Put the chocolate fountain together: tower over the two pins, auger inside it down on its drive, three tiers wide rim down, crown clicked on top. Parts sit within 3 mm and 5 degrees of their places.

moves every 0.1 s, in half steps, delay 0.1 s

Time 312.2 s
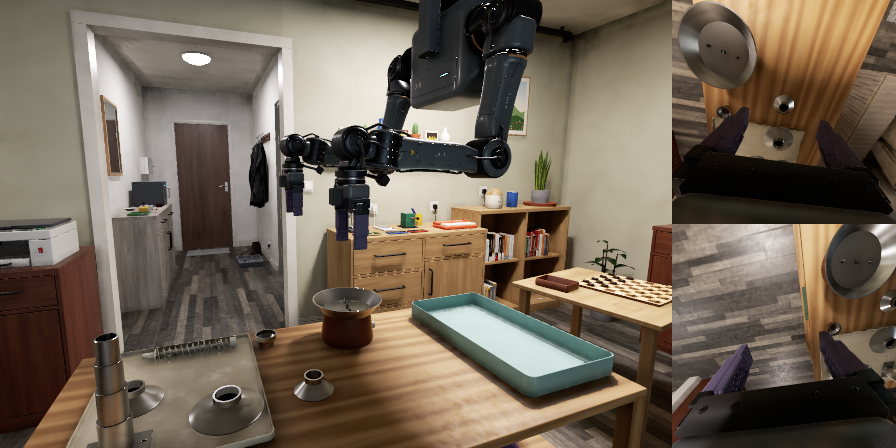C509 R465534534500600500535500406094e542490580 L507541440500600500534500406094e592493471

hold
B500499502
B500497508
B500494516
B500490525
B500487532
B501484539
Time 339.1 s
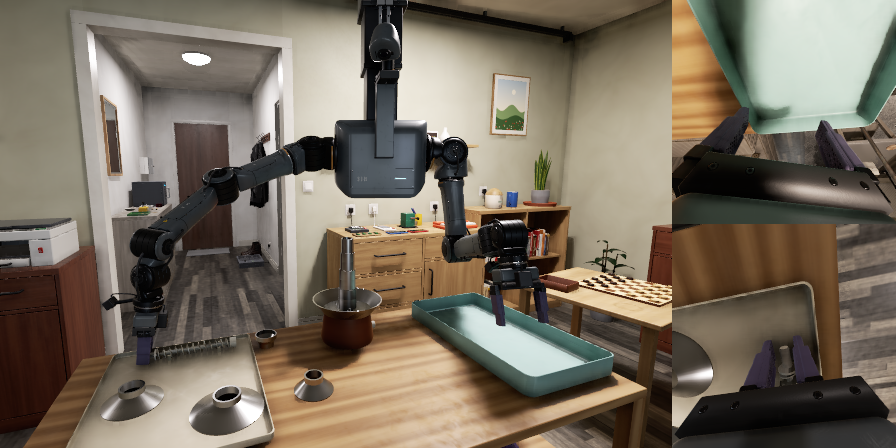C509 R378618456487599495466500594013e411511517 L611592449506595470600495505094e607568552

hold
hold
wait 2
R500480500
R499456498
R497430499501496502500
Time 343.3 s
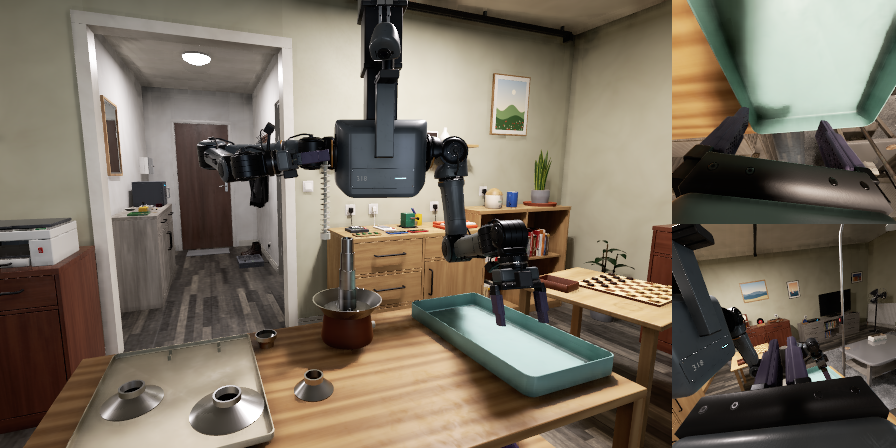C509 R500488487599486510510500401011e393485554 L611592449506595470600495505094e607567552

R561496516
R537502508
R516502503
R504502501
hold
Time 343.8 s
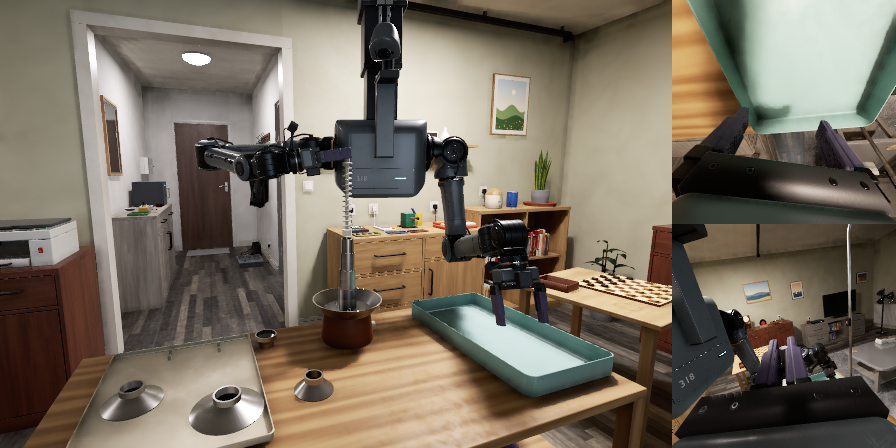C509 R509488489599486510510501400011e394486549 L611592449506595470600495505094e607567552

R500500500
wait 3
R500502500
R502504499
R501506497
R499508498
R500510500
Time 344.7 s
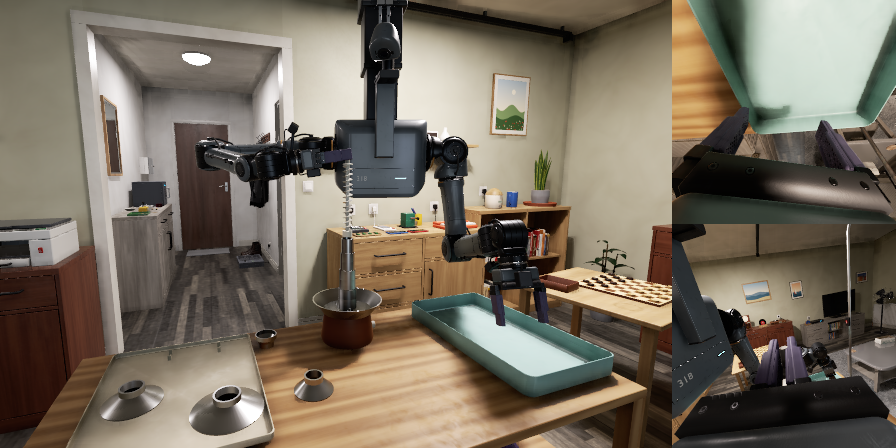C509 R510489489599486510510501400011e394486549 L611592449506595470600495505094e606567552

R500510500
R500506500
hold
hold
R500520500
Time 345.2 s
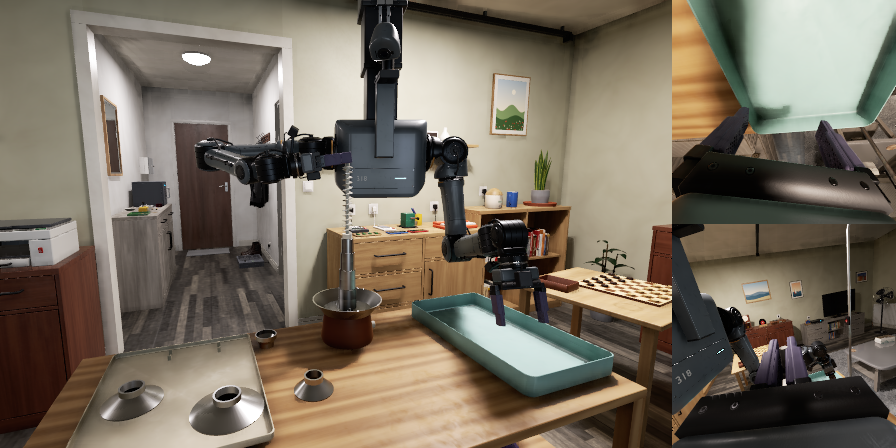C509 R510491489599486510510501400011e394486549 L611592449506595470600495505094e607567552

R500544500
R500566500
R502584499
R502592499
R500596500
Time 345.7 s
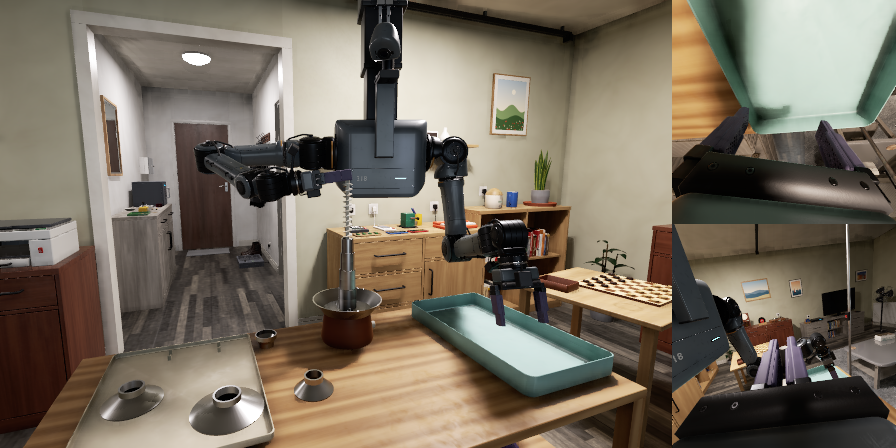C509 R510505489599486510510500400011e395489546 L611592449506595470600495505094e607567552

R500598500
R500594500
R500582500
R500568500e513518470
R500550500
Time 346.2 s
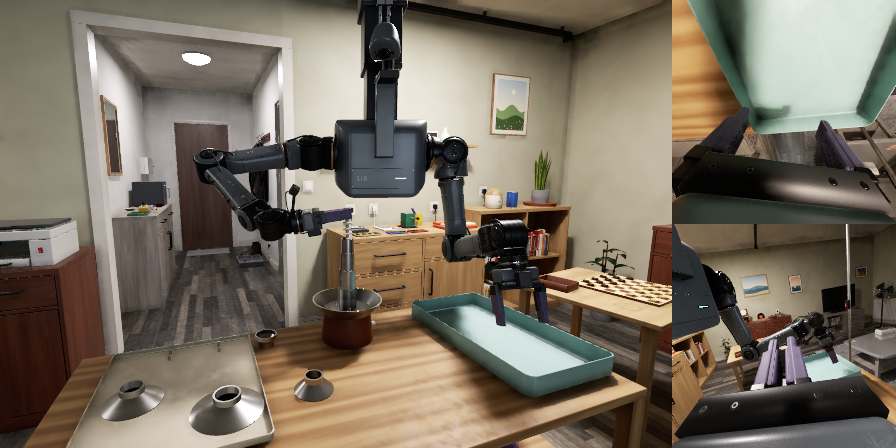C509 R510530489599486510510500400011e397496538 L611592449506595470600495505094e607567552

R500534500
R500528500500500500500
R500524500
hold
R502502499
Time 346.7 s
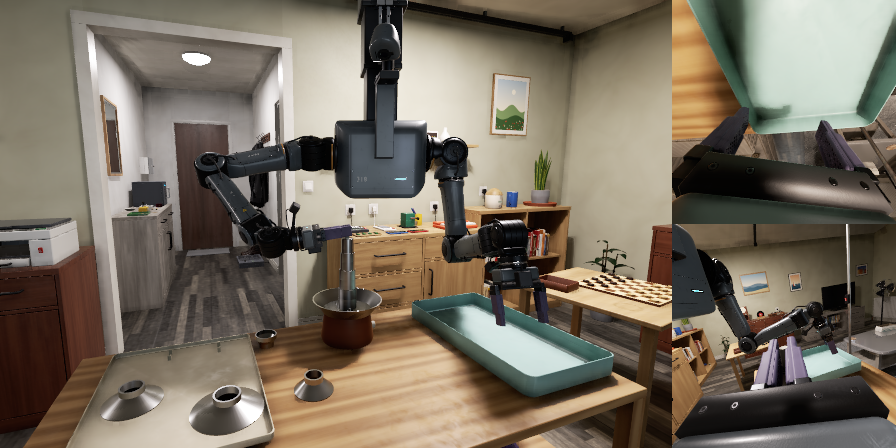C509 R510541489599486510510500400011e399499534 L611592449506595470600495505094e607568552

hold
R500502500
R500502500500500500517
hold
hold
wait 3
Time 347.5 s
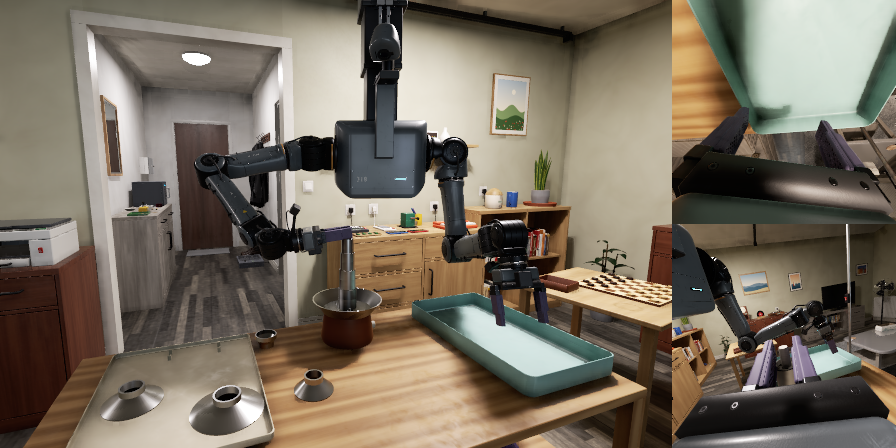C509 R510541489599486510510501400028e399499534 L611592449506595470600495505094e607568552

hold
hold
R480496499500500500540
R456496495500502500540
R430500483500514506540
R414508469500528513540
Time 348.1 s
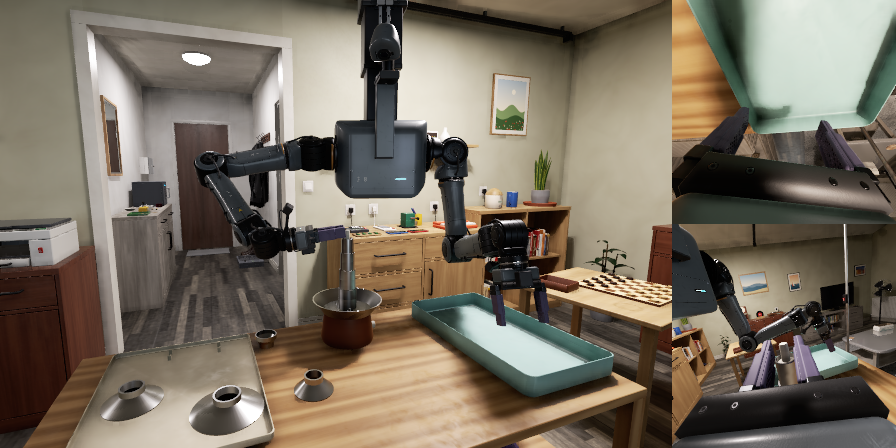C509 R503541488599487508508500400029e398498536 L611592449506595470600495505094e607568552

R413524448500538517540
R420542431501544521535
R430552419505546519500
R437560414507548519500
R442564410507548521500
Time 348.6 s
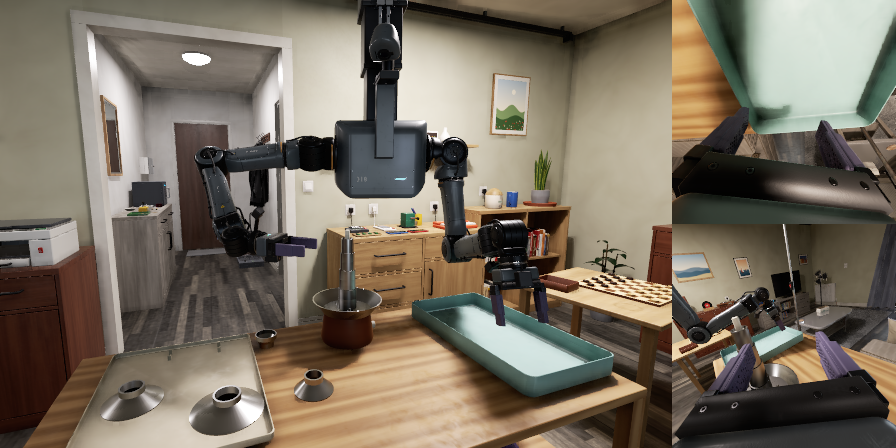C509 R481551470595505469469501405085e394493549 L611592449506595470600495505094e606568552

R447566411509548520500
R450568409513548519500
R453570411514548516500
R453570411514548516500e514522457
R452572413516550515500e517520452
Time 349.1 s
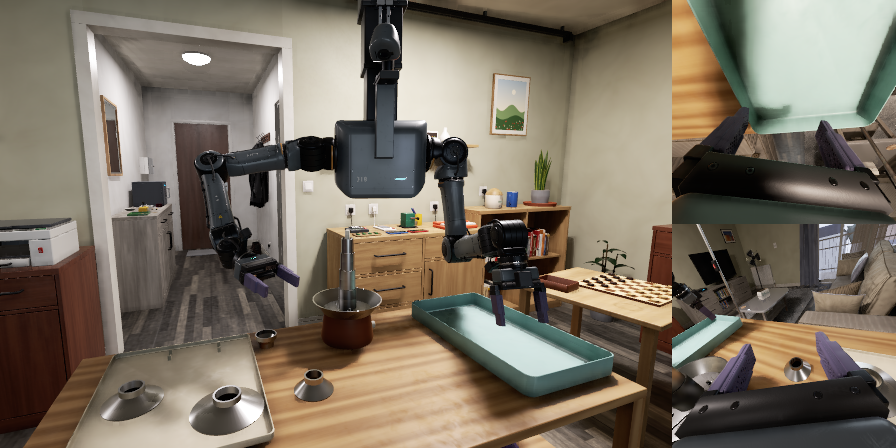C509 R467570445570525433431501428085e396497543 L611592449506595470600495505094e607568552

R451574416518550515500
R450576420519548512500
R449576423520548510500
R449578429520548508500
R454574438517542507500
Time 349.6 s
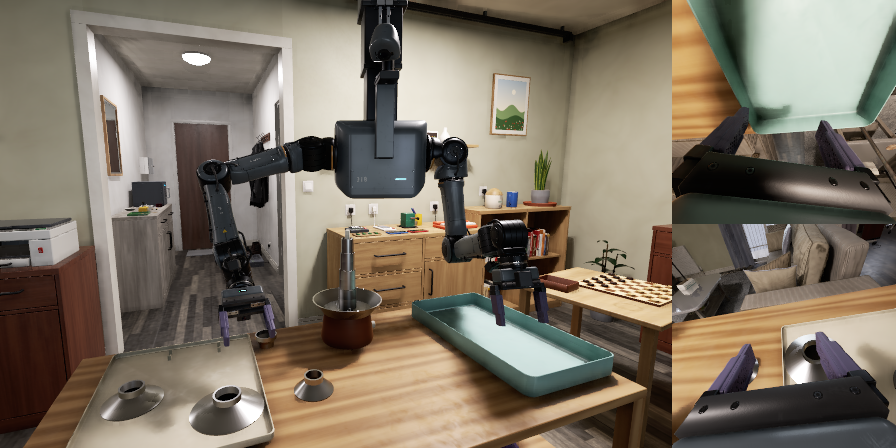C509 R452590423530545416406501466085e403505529 L611592449506595470600495505094e607568552

R463566450517534505500
R475548466510520503500
R487528481503508501500
R493514492
hold
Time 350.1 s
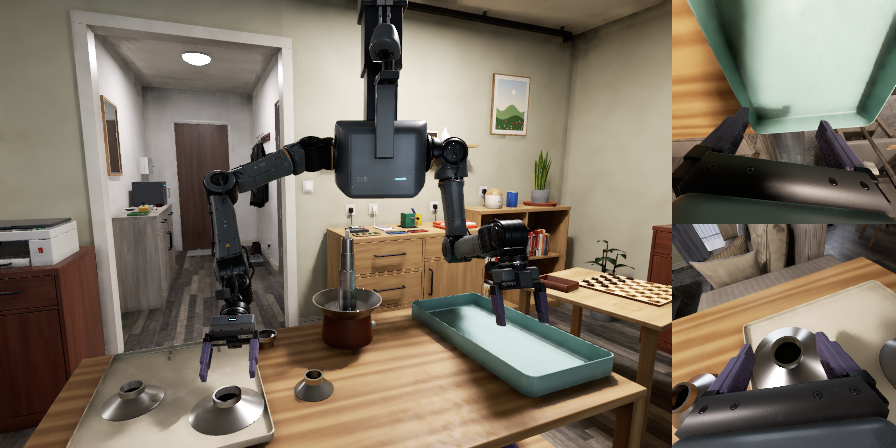C509 R444603412511552416401500487085e411513520 L611592449506595470600495505094e607568552

hold
hold
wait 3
R503514490
R505528479
R506530476
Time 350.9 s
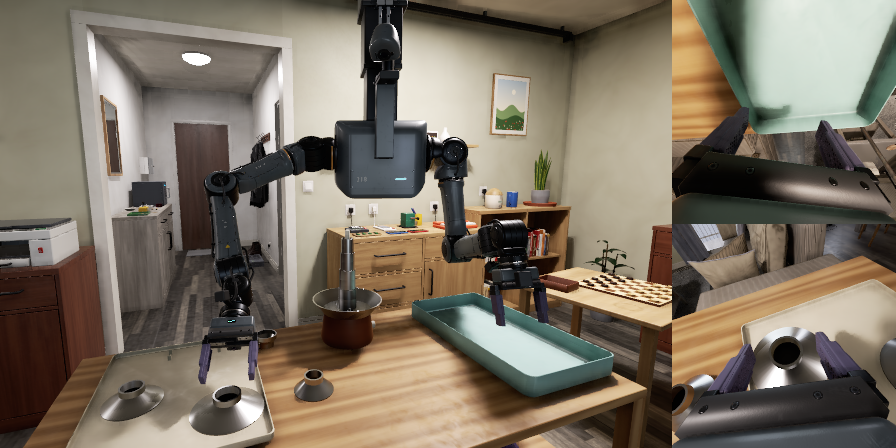C509 R444605411511553416401500487085e412514518 L611592449506595470600495505094e607568552

R504524482
R501516491
hold
hold
hold
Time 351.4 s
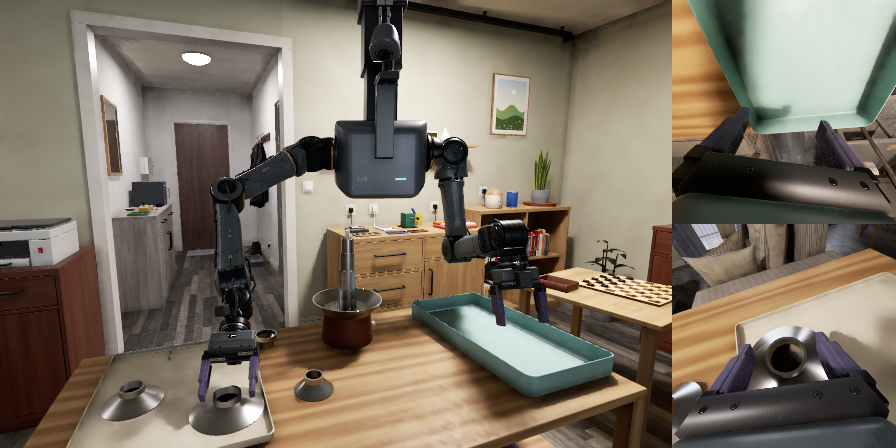C509 R445610407511553416401500487085e417519515 L611592449506595470600495505094e607568552

R500498500500500500460
R500500500500500500460
R500500500500500500460
R500500500500500500461
hold
hold
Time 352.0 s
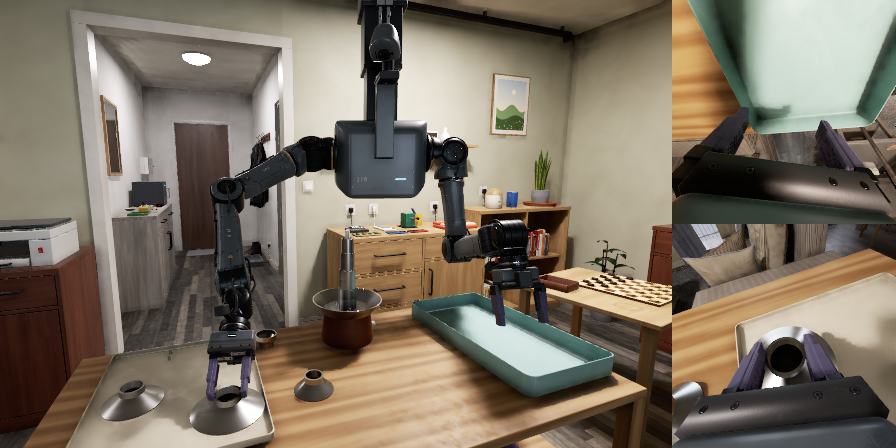C509 R445610407511553416401500487053e417519515 L611592449506595470600495505094e607568552

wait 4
R501476502500498500500
R503448501500492500500
R508418505502480499500
R515396512500468500500e454426525
R524386525500460500500e453424536
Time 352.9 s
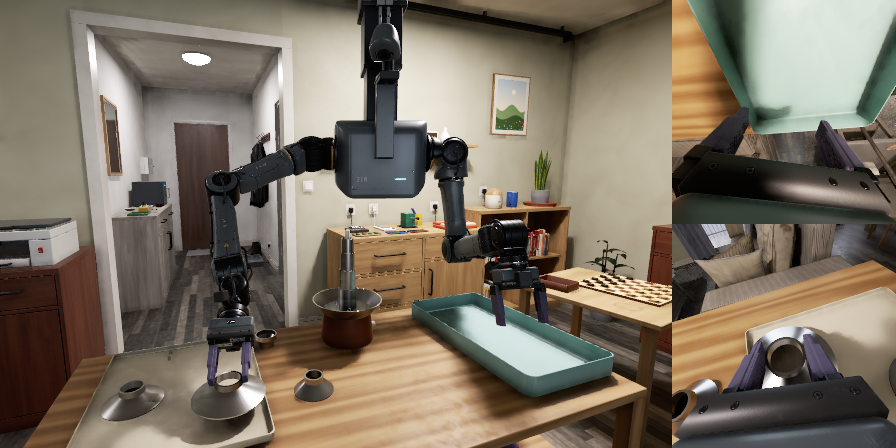C509 R446599408517553417402500480053e411512518 L611592449506595470600495505094e606568552

R534384537500458500500
R545388548500458500500
R552394556500458500500
R555400563499456498500
R559404570501456497500
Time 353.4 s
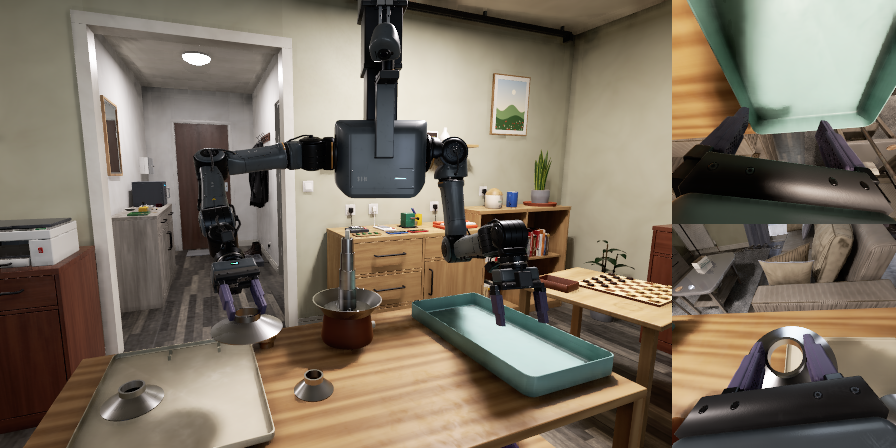C509 R456569419547553429417499444053e400494530 L611592449506595470600495505094e606568552

R563412575502458499500
R566416578500458500500
R568420584500456500500
R567424586500456500500
R570430588500456500500
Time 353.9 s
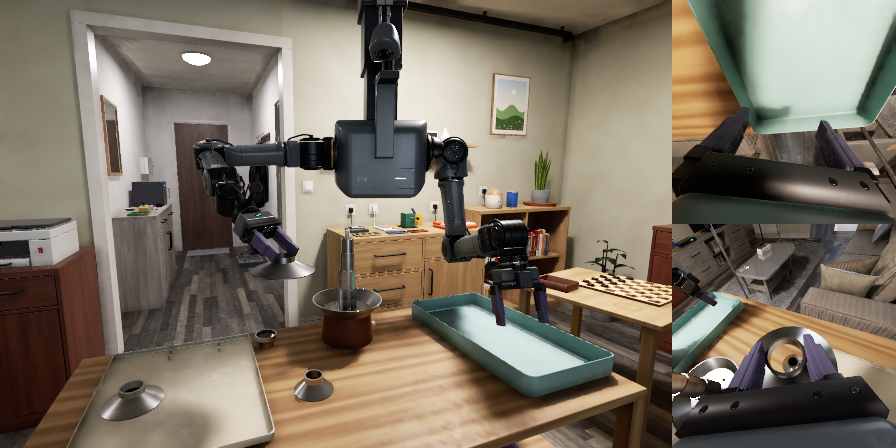C509 R476542443573553457449500414053e395486543 L611592449506595470600495505094e606568552

R571434591500458500500
R574442594502458499500
R576454598502456499500
R580474603500456500500
R577492602500458500500
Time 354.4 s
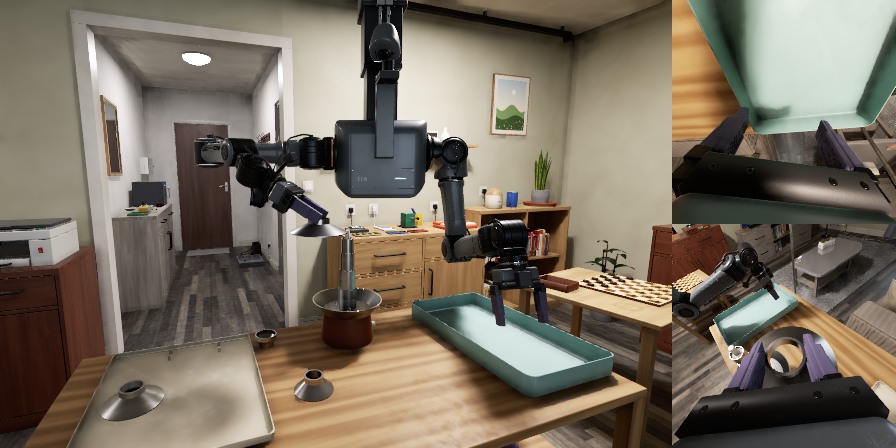C509 R493528467583553485483500401053e395484543 L611592449506595470600495505094e606568552

R569514592501464497500e506494475
R555534576501470497500
R533538544500482500500
R513534519
R504518505
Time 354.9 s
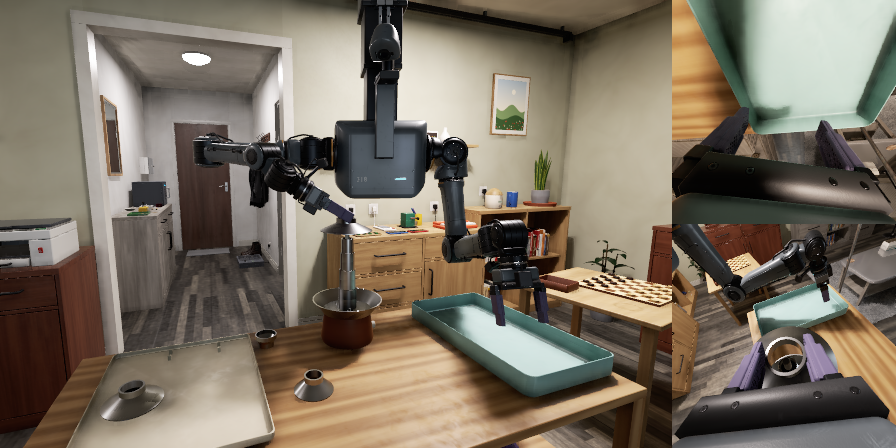C509 R510534489584553511513500401053e397484536 L611592449506595470600495505094e607568552

hold
hold
hold
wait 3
R499520498
R499546496
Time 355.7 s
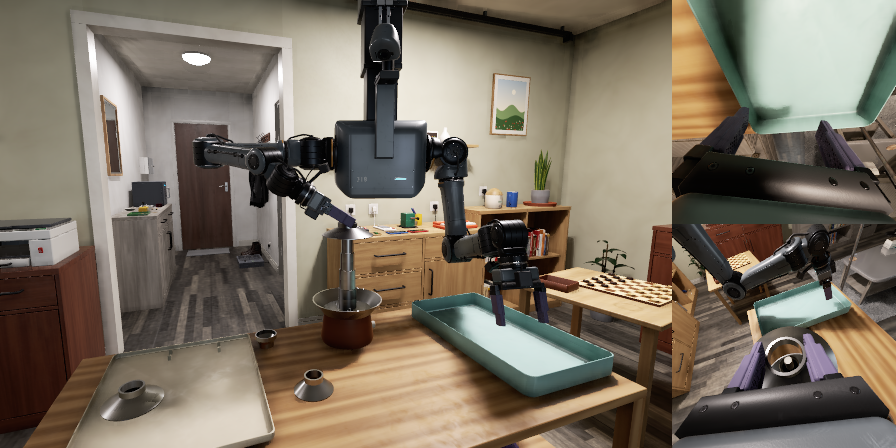C509 R510536489584553511513500401053e397485536 L611592449506595470600495505094e607568552

R499568498
R500584500
R500592500
R500588500
R500576500
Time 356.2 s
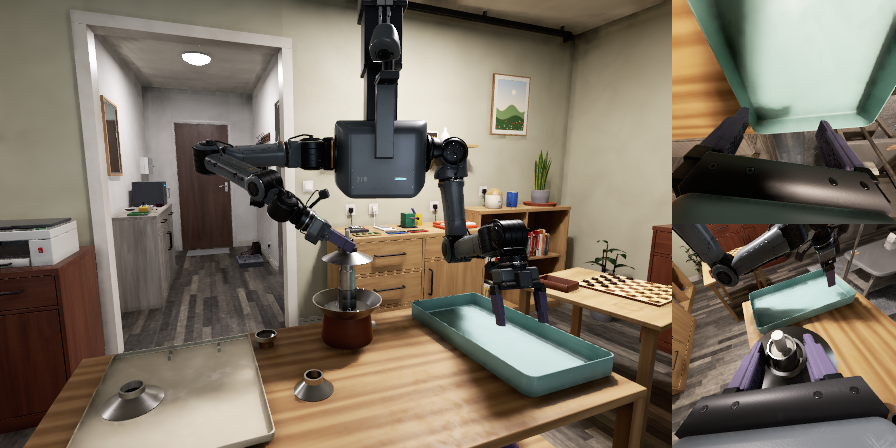C509 R510555489584553511513500401053e399490532 L611592449506595470600495505094e607568552

R500564500
R498558501e510514481
R500554500
R499544498
R500534500
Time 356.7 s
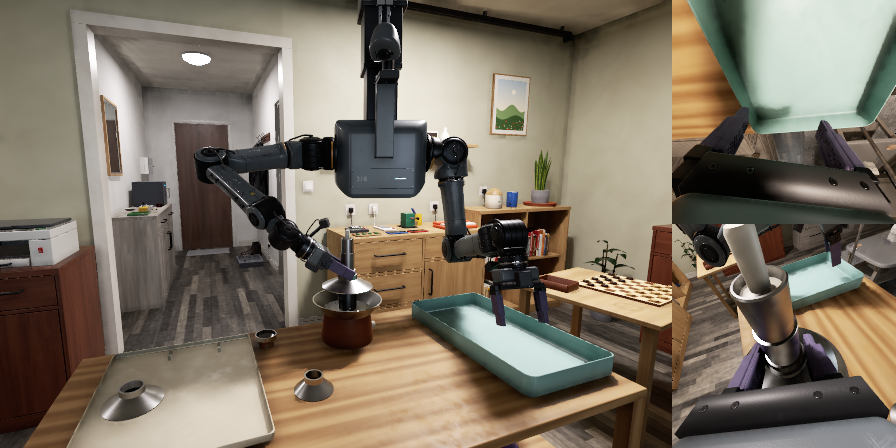C509 R510574489584553511513500401053e403496525 L611592449506595470600495505094e607567552

R500518500
hold
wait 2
R500500500500500500517
hold
hold
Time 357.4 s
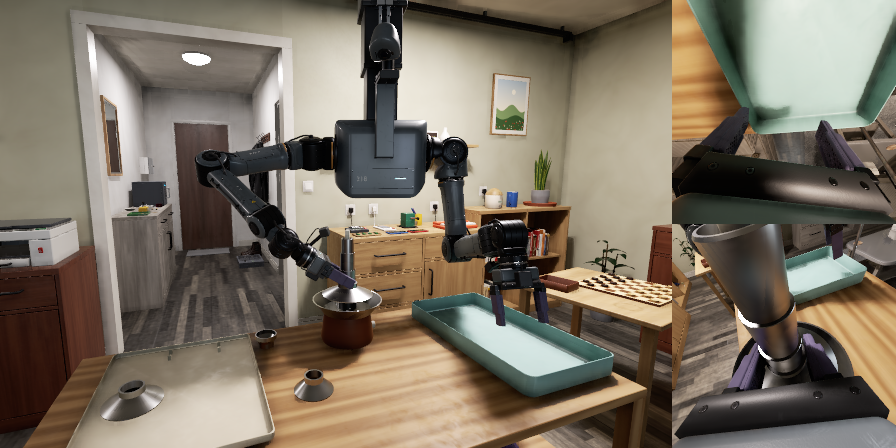C509 R510578489584553511513500401053e403497525 L611592449506595470600495505094e607567552

hold
hold
hold
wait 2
R478494497500500500509
R455488493500504500500
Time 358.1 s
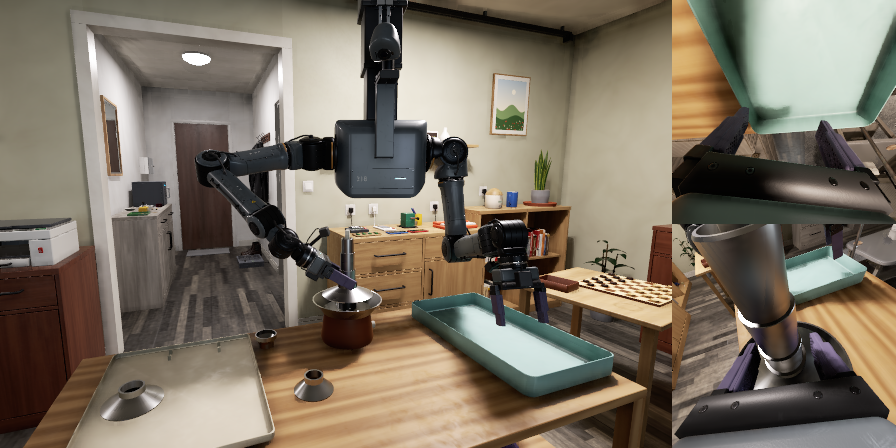C509 R510577489584553511513500401070e403497526 L611592449506595470600495505094e607567552

R428486483500518500500
R409486471500532500500
R397492456500544500500
R397500444500550500500
R399508437500552500500
